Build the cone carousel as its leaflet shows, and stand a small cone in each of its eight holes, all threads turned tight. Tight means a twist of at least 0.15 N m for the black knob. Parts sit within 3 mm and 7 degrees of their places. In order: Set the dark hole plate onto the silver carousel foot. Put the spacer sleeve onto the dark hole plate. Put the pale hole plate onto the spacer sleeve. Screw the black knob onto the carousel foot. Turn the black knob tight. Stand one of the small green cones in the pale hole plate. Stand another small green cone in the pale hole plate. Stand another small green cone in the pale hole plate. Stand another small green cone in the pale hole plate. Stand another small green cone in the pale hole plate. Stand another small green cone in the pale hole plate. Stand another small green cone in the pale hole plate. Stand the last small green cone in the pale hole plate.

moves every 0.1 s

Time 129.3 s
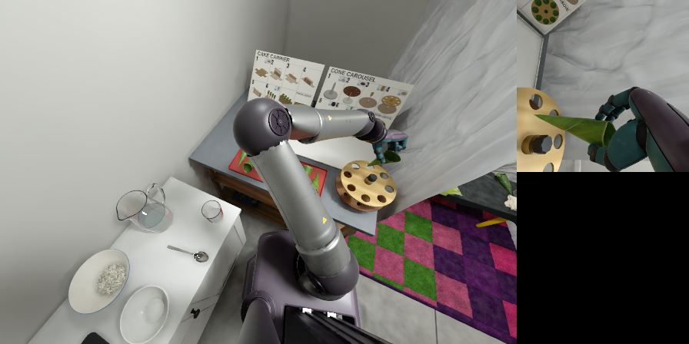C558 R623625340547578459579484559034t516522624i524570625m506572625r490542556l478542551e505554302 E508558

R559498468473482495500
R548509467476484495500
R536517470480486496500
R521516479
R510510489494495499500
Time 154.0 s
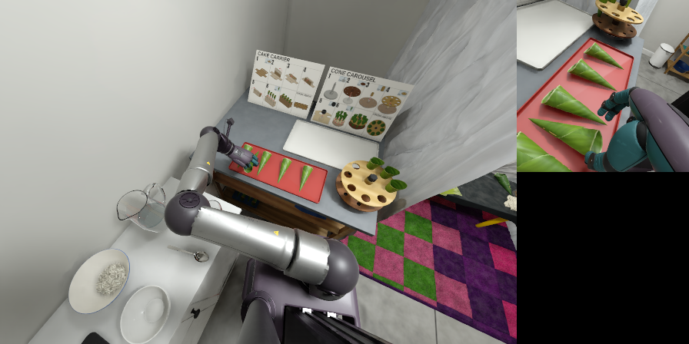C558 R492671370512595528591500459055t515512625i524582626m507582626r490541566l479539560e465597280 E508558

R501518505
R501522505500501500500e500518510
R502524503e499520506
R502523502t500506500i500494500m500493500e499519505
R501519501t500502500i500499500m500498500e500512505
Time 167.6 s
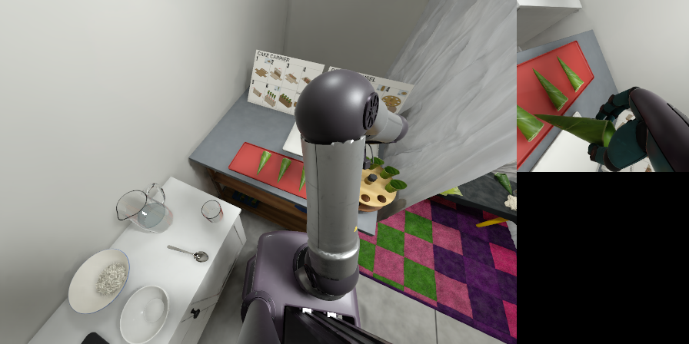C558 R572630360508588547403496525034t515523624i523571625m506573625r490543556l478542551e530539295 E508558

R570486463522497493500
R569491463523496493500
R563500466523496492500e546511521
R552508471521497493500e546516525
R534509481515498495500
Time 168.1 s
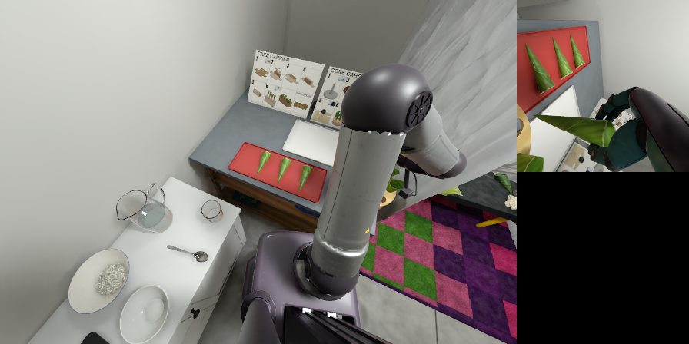C558 R598627347513567573402499519034t515523624i524571625m506573625r490543556l478542551e548540300 E508558

R518506490
hold
R501500498
hold
hold
hold
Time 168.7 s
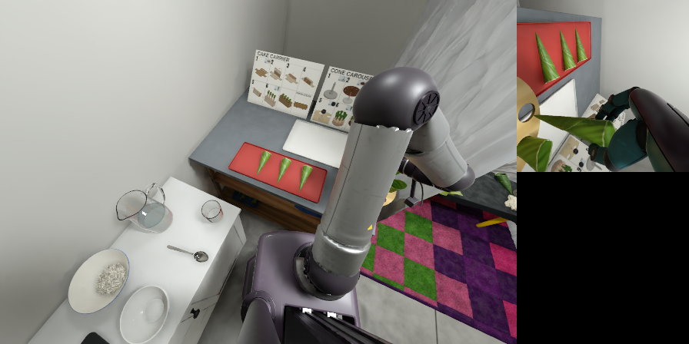C558 R603628345514562577402500518034t515523624i524571625m506573625r490543556l478542551e553542303 E508558

hold
R499499499
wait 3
R501511499499500500500
R501523500497500501500
R502533500
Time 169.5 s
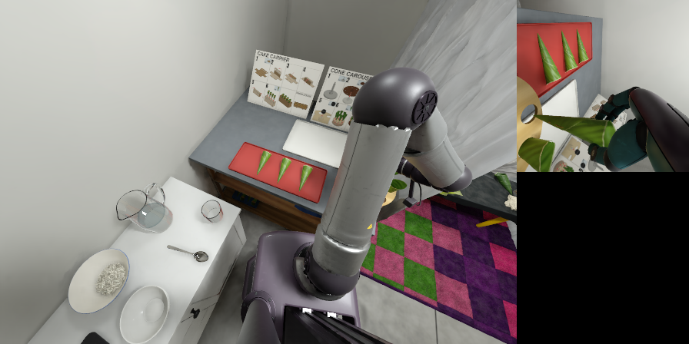C558 R603631345514563577402500518034t515523624i524571625m506573625r490543556l478542551e554543304 E508558

R502535500497500501500
R501535499498500501500
R500535499
R500534498
R500532498
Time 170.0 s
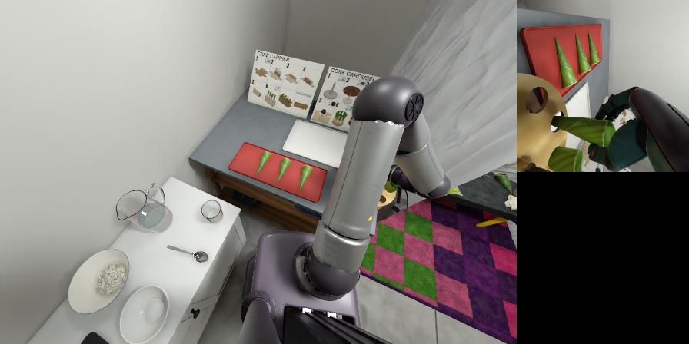C558 R603646345513565575402499518034t515523624i524571625m506573625r490543556l478542551e560551313 E508558

R500528499e511520517
R500523499t500507499i499496500m500497500
R499516499t500502500i500499500m500499500
Rt500499500i500501500m500501500
Rt500497500i500503500m500503500
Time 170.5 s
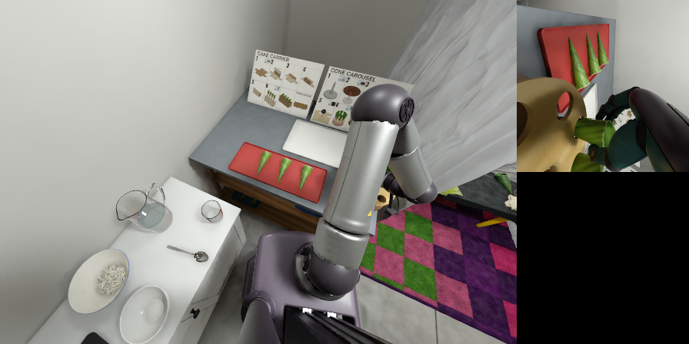C558 R603655345513565575402499518036t515522624i524572625m506574625r490543556l478542551e563558318 E508558

R500501499t500495500i500505500m500505500
Rt500490500i500509500m500509500r500498503l500499501
Rt500492500m500505500r500499503l501498505
Rr500498507l500499504
Rr500499505l500499503
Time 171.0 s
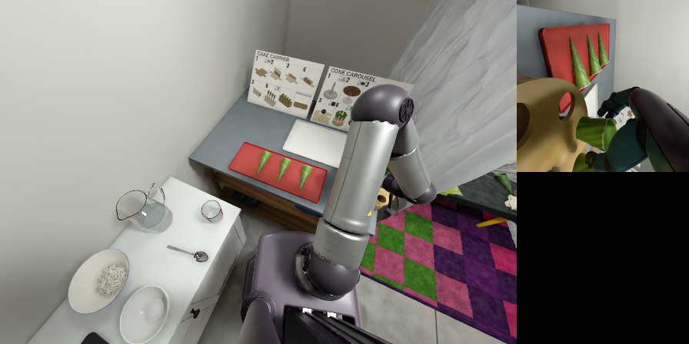C558 R603655345513565575402499518054t515512624i524581625m506582625r490541560l478540555e564558318 E508558

R499492496r500500504l500500502
R498480490r500500502
R496468487499500501500r500500502l501500502
R491463488496501502500
R483467497489502503500r500500501l500500502
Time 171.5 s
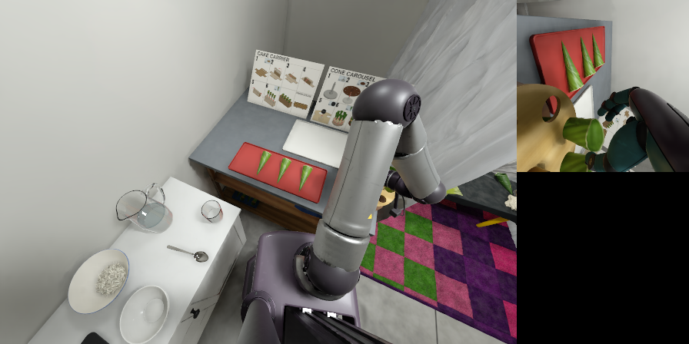C558 R602647342513566574402498518055t515512624i524581625m506582625r490541565l479540558e560552313 E508558

R471476510481503506500
R460488522474504508500l500500501e447486488
R451500531470505509500e447496497
R447511536468505509500e451507507
R445519539468505509500e457516515
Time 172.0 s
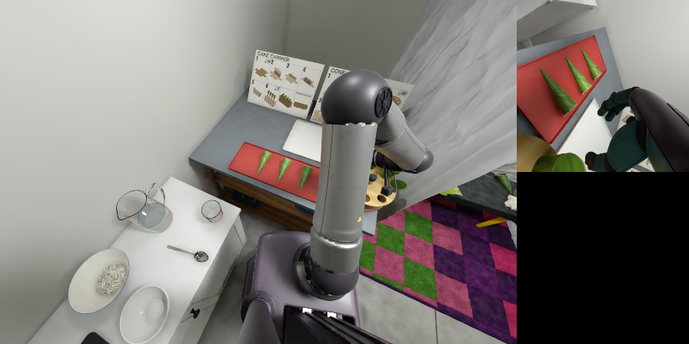C558 R588643348508586551403496524055t515512624i524582625m506582625r490541566l478539559e541547309 E508558

R444524541467505509500e463525522
R444528542467505509500e469532528
R444530542467505509500e476539532
R444532541467505510500e482544534
R445533541468505510500
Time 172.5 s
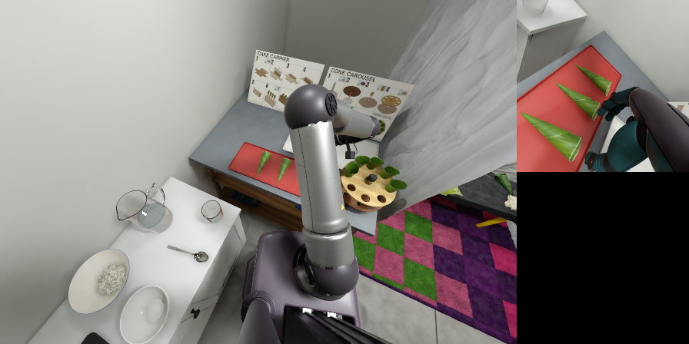C558 R563656365497600501406497533055t515512624i524582625m506582625r490541566l478539559e528560320 E508558

R447533540468504510500
R452533536470504509500
R459532530472504509500
R471527521479504507500
R484516511
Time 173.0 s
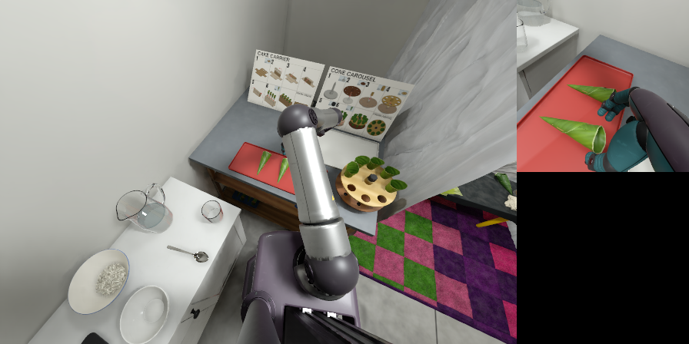C558 R543669378484590461408500538055t515512624i524582625m506582625r490541566l478539559e529580332 E508558

R494507504495501502500
hold
hold
hold
R500504497501502500500
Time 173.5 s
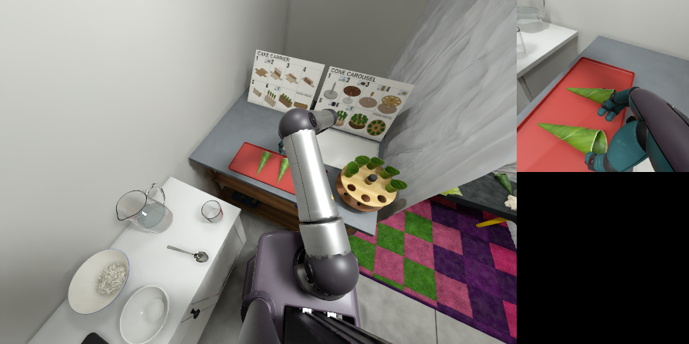C558 R542671379482588457408500539055t515512624i524582625m506582625r490541566l478539559e530583334 E508558

R499510495501503500500
R498517494500504500500
R498521494
R499523494
R499523494t500506500i500494500m500494500
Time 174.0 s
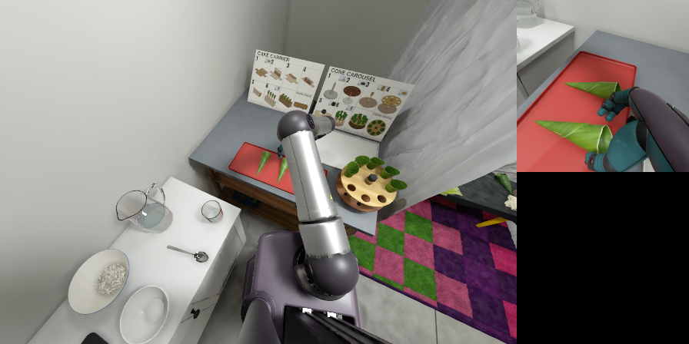C558 R541677378480588457410500543055t515512624i524582625m506582625r490541566l478539559e529586335 E508558

R499519495t500503500i500499500m500499500
R499514496t501507500i500497500m500497500r500500499l501500499
Rt500504500i500495500m500495500r500500501l501500501
Rt500504500i500495500
Rt500499500i500495500m501500500
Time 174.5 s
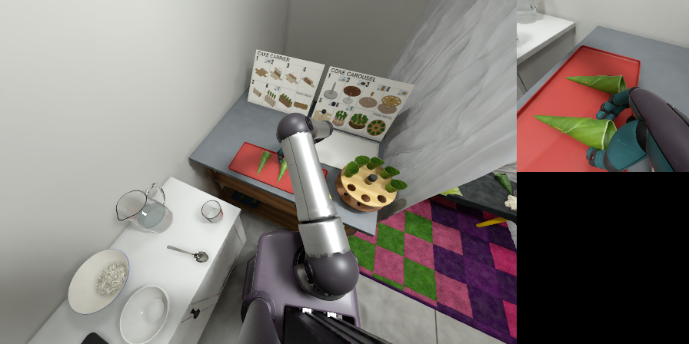C558 R540683377480588458410500543043t515517624i524574626m506576626r490541566l479539560e529588336 E508558

R501500499t500503500i500499500m500498499
Rt500507499i500498499m500496499r500500498l500500498
Rt501512498i500496499m500494498r500500497
Rr500500497l501500497
Rt500511498i499495499m500493498r500500497
Ri499495499r500500497l501500498
Rr500500497l500500498
Rt501510499i500495500r500500497l500500498
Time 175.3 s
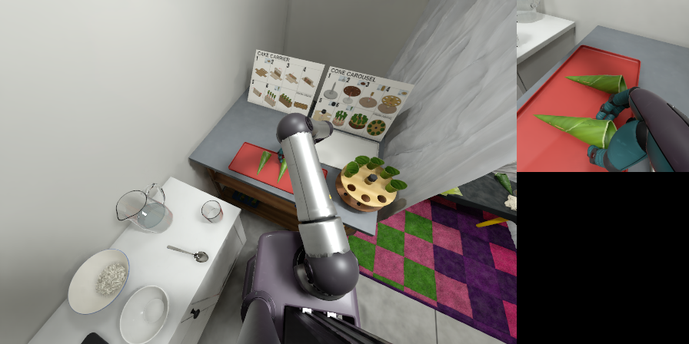C558 R540683377480588457410500543037t515521624i523572625m507574625r490540561l479540555e529589336 E508558

hold
R501499499r500501497l500501498
Rt500511498i499495499m499493499l500501498
hold
Ri499494499r500501498l500501498
R501499499
hold
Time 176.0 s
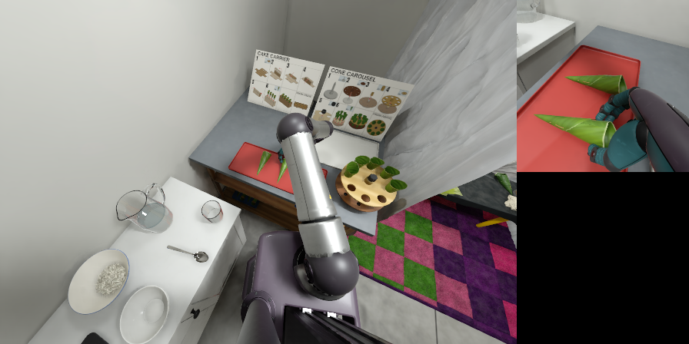C558 R540683377480588457410500543034t515522624i523570625m506572625r490542556l478541551e529589336 E508558

Ri500496499r499501499
R502491498501500500500
R503476497503500499500
R508458492507499498500
R514443486512498497500
R524437478517497495500
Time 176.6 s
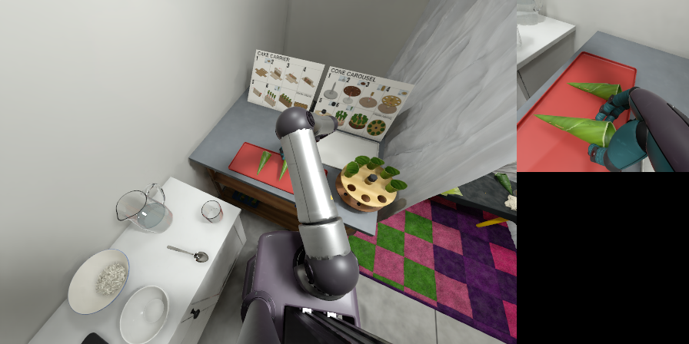C558 R543672375482591463409499542034t515522624i523570625m506572625r490543556l478541551e527579332 E508558

R532436471522496493500e491441463
R540440464525496492500
R545445459527495492500
R549451455529495491500
R552455453529495491500
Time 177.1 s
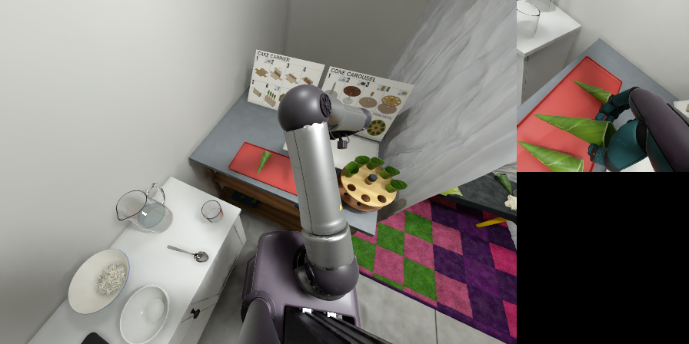C558 R558649363494600497407496536033t515522624i523570625m506572625r490543556l478541551e526555315 E508558

R553459452530495490500
R555462451530495490500
R556465451531495490500e526467458
R556468451531495490500
R555472451532494489500
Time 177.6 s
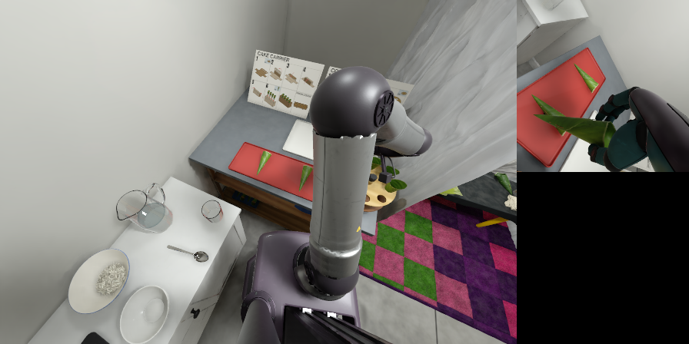C558 R581633345506591540404495527033t515522624i523570625m506572625r490543556l478541551e536539296 E508558

R554478452532494489500
R549488456531495489500
R542500463529496491500
R530507474522497493500
R518507485513498495500
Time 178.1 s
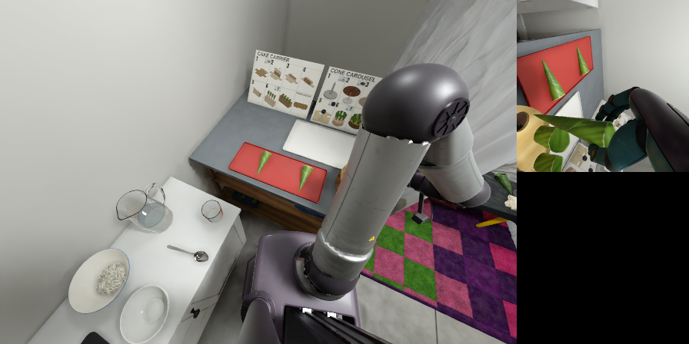C558 R600628330514566574402499519033t515522624i523570625m506572625r490543556l478541551e552537294 E508558

R508503494506499497500
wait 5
R499500499
hold
hold
hold
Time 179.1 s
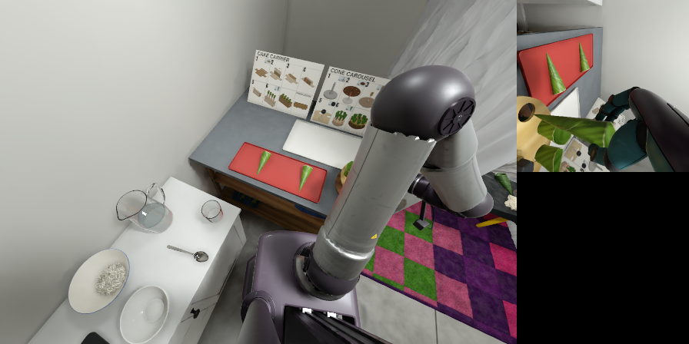C558 R602628329515561578402500518033t515522624i523570625m506572625r490543556l478541551e555538295 E508558

R499512500499500500500
R499524501498500499500
R499534501e513519527
R500536500498500499500
R500537499
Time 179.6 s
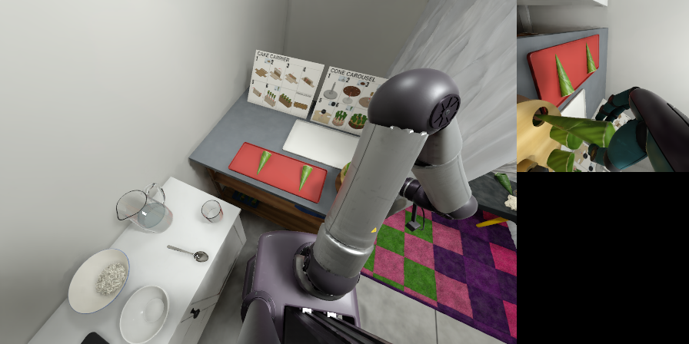C558 R601637329515563576402501518033t515522624i523570625m506572625r490543556l478541551e559543302 E508558

R500536499
R500534499
R500532498
R500528498
R500523498t500508499m500497500
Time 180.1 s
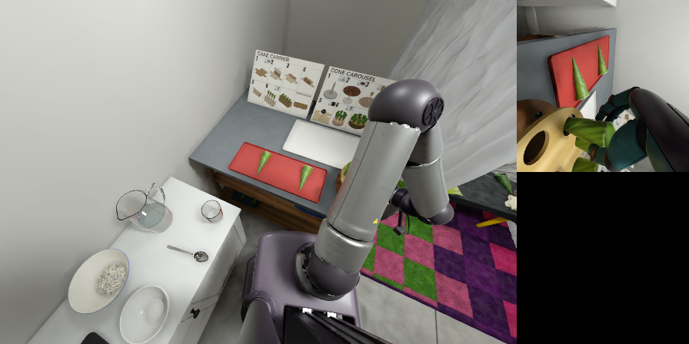C558 R601650329515563576402502518033t515522624i523570625m506572625r490543556l478541551e567552311 E508558

R500515499t500503500i500499500m500499500
R500508499t500499500i500501500m500501500
Rt500497500i500503500m500503500
Rt500495500i500505500m500505500
Rt500491500i500510500m500509500r500500503l500500503
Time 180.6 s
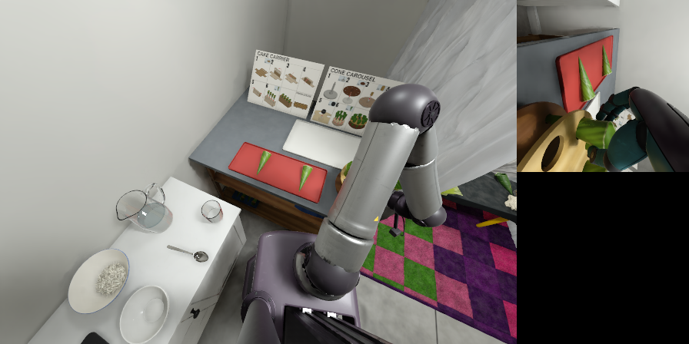C558 R602656329515563576402502518040t515519624i524573625m506576625r490543556l478541551e569554313 E508558

Rm500506500r500499504l500499503
Rr500498507l501498506
Rr500499504l500499503
R499493495r500501503l500500503
R498480490r500500502l500500502
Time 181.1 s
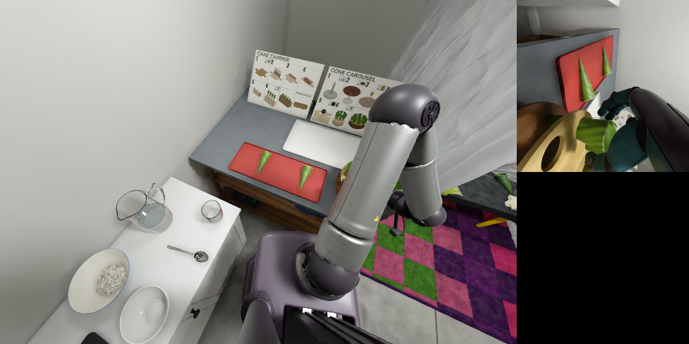C558 R602656329515563576402502518055t515512624i524581625m506582625r490541563l478540557e569554313 E508558

R495468488498500500500r500500502
R493461491495501502500e469471477
R487463502489502505500r500499501l501500501
R481470516481504508500
R474481530474506510500r500499501
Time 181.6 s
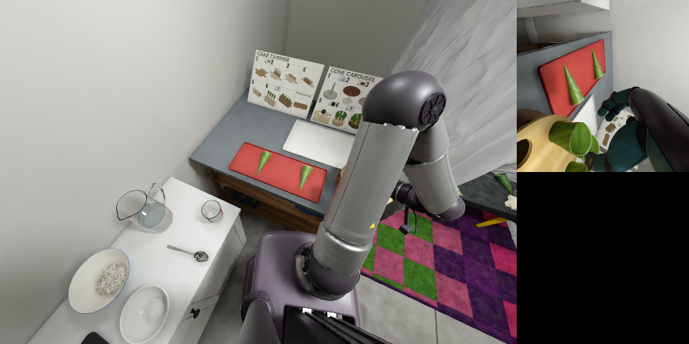C558 R598642328513572568402499520055t515511624i524582625m506582625r490540565l479540559e556544304 E508558

R470492539470507511500l500499501
R467502543468507511500
R467511544467507511500
R467518544466506511500e471528533
R468524544466505510500e478537541
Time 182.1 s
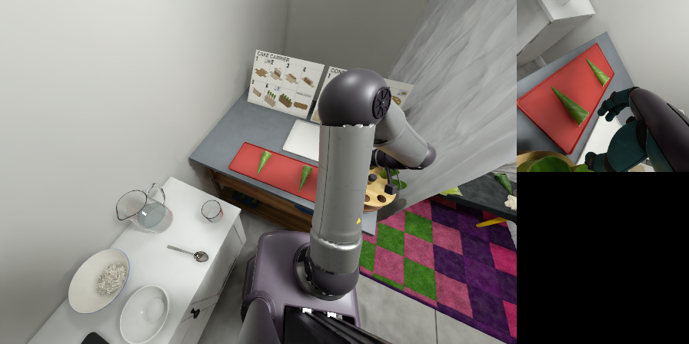C558 R585644343505596529405495530055t515511624i524582625m506582625r490540566l478539560e540546308 E508558

R468529544466505510500
R470534544466505510500
R472538543467505510500
R475542541468504511500
R478543536471504510500
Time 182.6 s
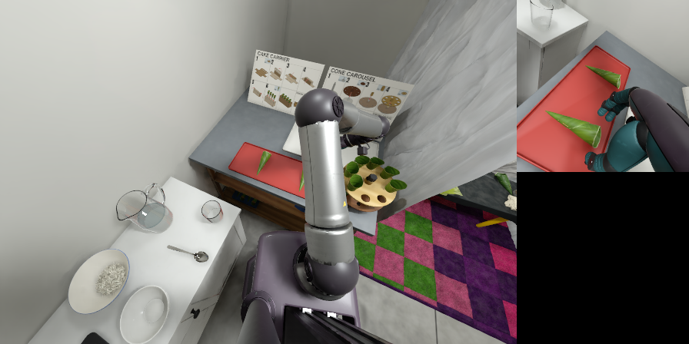C558 R573658360491598481407498537055t515511624i524582625m506582625r490540566l478539560e537566326 E508558

R483543530474504509500
R488535521481503507500
R494522511489502504500
hold
hold
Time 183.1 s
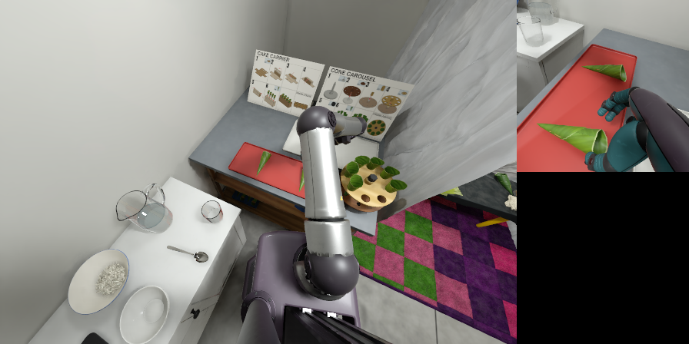C558 R567670367481589457409500541055t515511624i524582625m506582625r490540566l478539560e542583335 E508558

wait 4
R501499499
hold
hold
R500504498500501500500
R499510497500502500500
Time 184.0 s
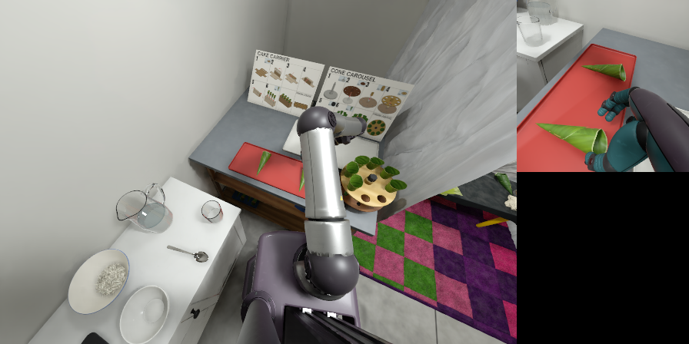C558 R567671367481589458409500542055t515511624i524582625m506582625r490540566l478539560e542583335 E508558

R498517495
R498522495
R498524494
R498523495t500506500i500494500m501494500
R499519495t500502500i500499500m501499500
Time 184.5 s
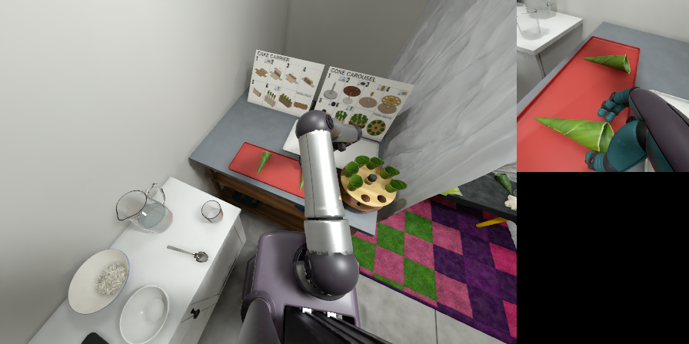C558 R566679366480588458410500543053t515512624i524580625m506580625r490540566l478539560e543587337 E508558

R499513497t500507500i500497500m500497499r500500499l501501499
R500507498t500504500i500495500m500495500r500500501l501500500
Rt500504500i500495500m500495500
Rt500499500i500496500m500501500r500500501
Rt500501500i500501500m500499500
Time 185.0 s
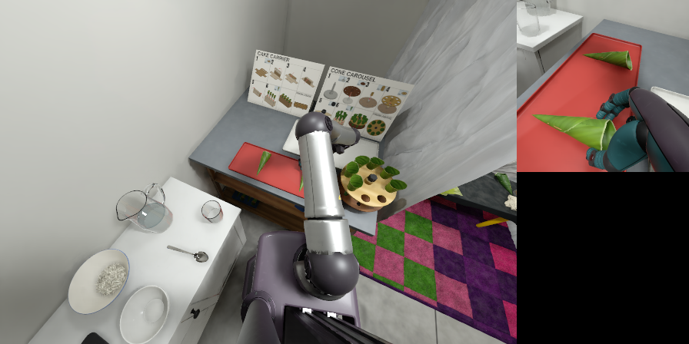C558 R566683365480589458410500543044t515517624i524575625m507577626r490540566l479539560e543589338 E508558

Rt500505499i500499500m500496499r500500499l500500499
Rt500510499i500496500m500494499r500500497l500500497
Rt500512498i499495499m500493498l501500497
Rr500500497
Ri499495499m499493498r500500497l501501497
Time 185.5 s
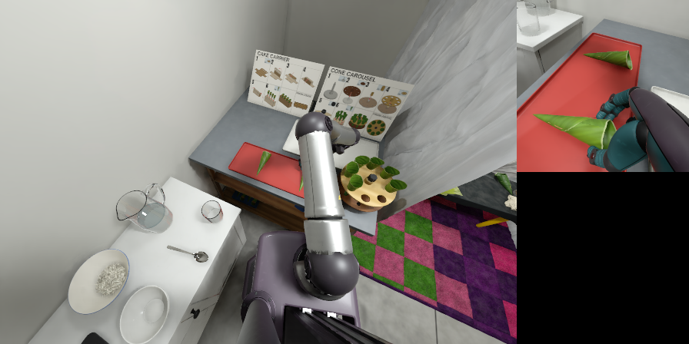C558 R566683365480588458410500543040t515520624i523573625m507575625r490540563l479539557e543589338 E508558

Rt501510499
R501491497501501500500i500495500r500500497l500500498
R502475495503502499500t501510499m500494499r500500497l500500498
R504457488506503496500
R508441478511506494500t500511498i500494499m500493499r500501498l500501498e479447475
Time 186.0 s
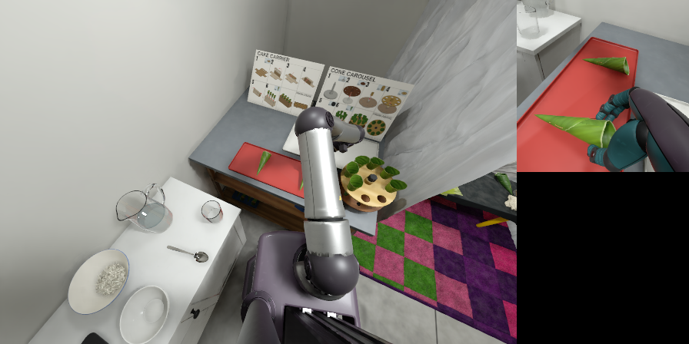C558 R567675363482591462411501545036t516521624i523572625m506574625r490540559l479540553e541584335 E508558

R514435466516508492500
R521435455521510490500
R527440448524510489500r500501499l500501499
R533446443526509489500
R538452441528507489500
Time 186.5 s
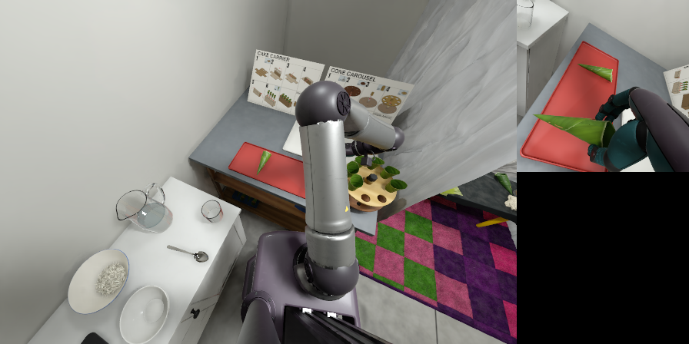C558 R577650346492600494417497556035t515522624i524570625m506572625r490541557l478541552e534556318 E508558

R543457441529505488500r499501499l500501499
R548460443529503487500e520460454
R553463446528502485500
R558467451527501482500r500501499
R562470457526502479500
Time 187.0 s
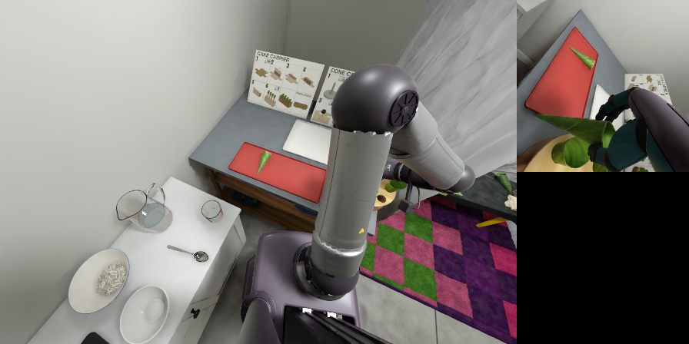C558 R598634326513593535418491557034t515522624i524570625m506572625r490542556l478542551e543540299 E508558

R564474463525504477500
R565479469524506475500e534495488
R561488476522508475500e535502497
R554499484520509477500
R540505490515508482500
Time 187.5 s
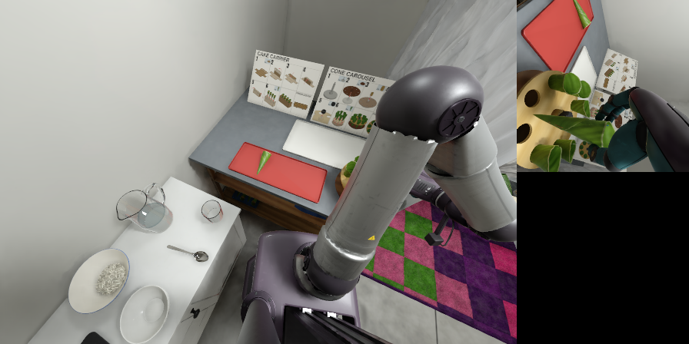C558 R624628317545568558422498562034t515522624i524570625m506572625r490543556l478542551e557538294 E508558

hold
R510503497
hold
R500500499
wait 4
R499500499
hold
hold
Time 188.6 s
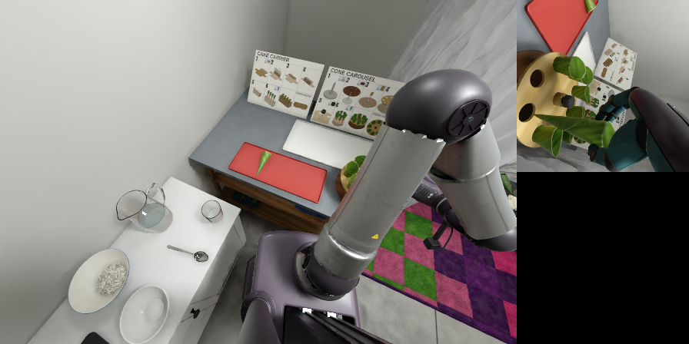C558 R628628316551562560424500565034t515522624i524570625m506572625r490543556l478542551e562539296 E508558

R499511499
R499522499499500500500
R499532499
R500535499
R500535499499500499500
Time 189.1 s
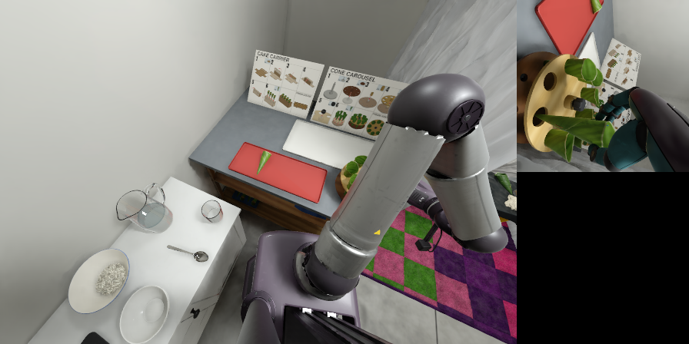C558 R628635316551562559424501565034t515522624i524570625m506572625r490543556l478542551e567544300 E508558

R500535499
R500534499
R500532499e523524517
R500528499
R500524499t499507499m500496499
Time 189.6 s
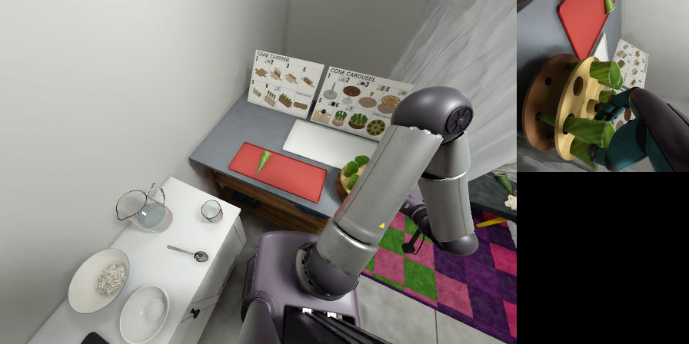C558 R628651316551563559424502565034t515522624i524570625m506572625r490543556l478542551e577552307 E508558

R500516499t500502500i500499500m500499500
Rt500499500i500501500m500501500
R499503499t501497500i500504500m500503500
R499501499t501495500i500505500m500505500
Rt500491500i500510500m500509500r500500503l500498503
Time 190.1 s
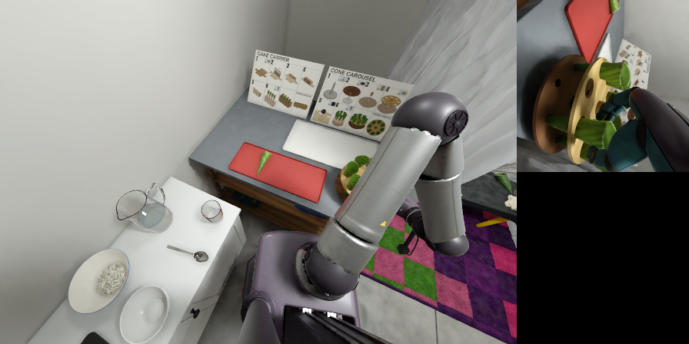C558 R628655316551562559424502565041t515518624i524574625m506576625r490543556l478542551e580556309 E508558

Rt500493500m500506500r500499503l500499503
Rt500496500r500498507l501498505
Rr500499504l501499503
R498492497
R494480492r500500502l501499503
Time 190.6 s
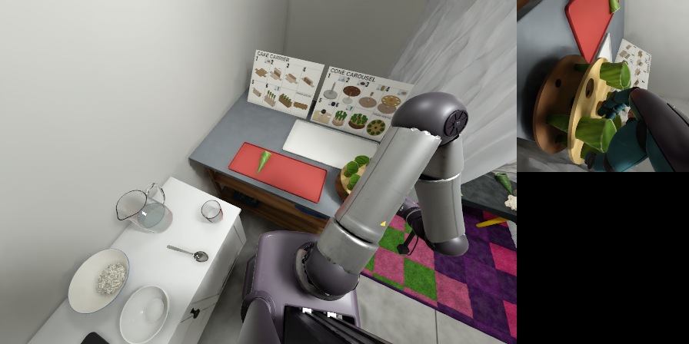C558 R628655316551563559424502565055t515512624i524582625m506582625r490541562l478540556e579555309 E508558

R488468492500500502500
R482462496498499504500r500500502
R474464508496498509500r500500502l500500501
R464470524493498514500l500500501e445472483
R455478539491497518500e442477486
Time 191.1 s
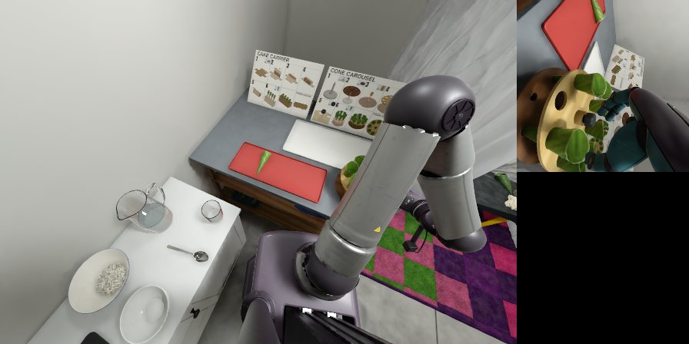C558 R620642317545569557423498563055t515512624i524582625m506582625r490541565l479539559e565544302 E508558

R450485549488498520500e443483488
R447492554485498521500e448490492
R446497555483498521500
R445502556480498520500
R445506556478498519500
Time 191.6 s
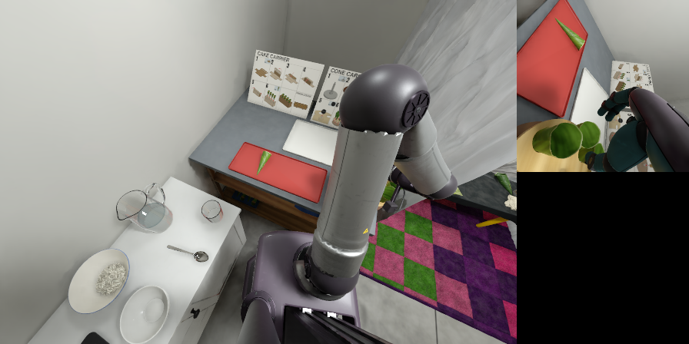C558 R598639338520589541423489563055t515512624i524582625m506582625r490541565l479539559e544540299 E508558

R445510556476497517500
R444514554474497516500
R443517553473496515500e476530536
R442520551472495515500
R441523549472494514500
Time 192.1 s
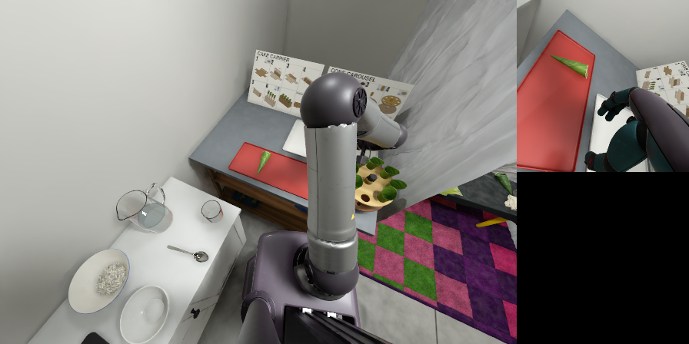C558 R577645357499599510422493562055t515512624i524582625m506582625r490541565l479539559e533549311 E508558

R441525547472493514500
R440526544473492513500
R439527542474492513500
R437528540476492512500
R436529537478492512500
